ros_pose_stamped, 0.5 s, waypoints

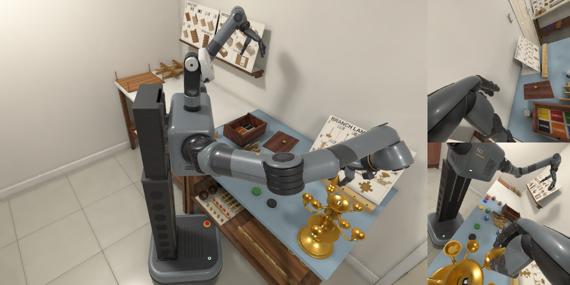R 560 -263 332, 0 0 -100, -41 91 0, 19, tips 16 27 123, 25 63 124, 6 61 124, -14 43 56. L 399 548 496, 1 0 -100, -98 20 -1, 96, tips 17 13 122, 29 -106 123, 6 -107 125, -18 -107 121. Base. Camera 40 -809 966, 10 77 -63, 100 -9 5
right_pose: {position: {x: 0.5605, y: -0.2628, z: 0.3325}, orientation: {x: -0.209, y: 0.978, z: 0.001, w: 0.002}}
right_gripper: {position: 0.0186}
right_thumb: {thumb_x: 0.0159, thumb_y: 0.0269, thumb_z: 0.1233}
right_index: {index_x: 0.0250, index_y: 0.0633, index_z: 0.1241}
right_middle: {middle_x: 0.0056, middle_y: 0.0607, middle_z: 0.1241}
right_ring: {ring_x: -0.0135, ring_y: 0.0427, ring_z: 0.0561}
left_pose: {position: {x: 0.3992, y: 0.5484, z: 0.4958}, orientation: {x: -0.633, y: 0.774, z: -0.002, w: 0.002}}
left_gripper: {position: 0.0960}
left_thumb: {thumb_x: 0.0169, thumb_y: 0.0127, thumb_z: 0.1219}
left_index: {index_x: 0.0291, index_y: -0.1060, index_z: 0.1235}
left_middle: {middle_x: 0.0056, middle_y: -0.1069, middle_z: 0.1246}
left_ring: {ring_x: -0.0180, ring_y: -0.1070, ring_z: 0.1210}
base: {forward: 0.0000, left: 0.0000, turn_left: 0.000}

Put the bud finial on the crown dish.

right_pose: {position: {x: 0.5940, y: -0.3111, z: 0.3336}, orientation: {x: -0.168, y: 0.986, z: -0.004, w: 0.001}}
right_gripper: {position: 0.0038}
right_thumb: {thumb_x: 0.0189, thumb_y: 0.0419, thumb_z: 0.1193}
right_index: {index_x: 0.0240, index_y: 0.0556, index_z: 0.1216}
right_middle: {middle_x: 0.0056, middle_y: 0.0540, middle_z: 0.1213}
right_ring: {ring_x: -0.0134, ring_y: 0.0427, ring_z: 0.0560}
left_pose: {position: {x: 0.3993, y: 0.5485, z: 0.4960}, orientation: {x: -0.633, y: 0.774, z: -0.002, w: 0.001}}
left_thumb: {thumb_x: 0.0169, thumb_y: 0.0126, thumb_z: 0.1220}
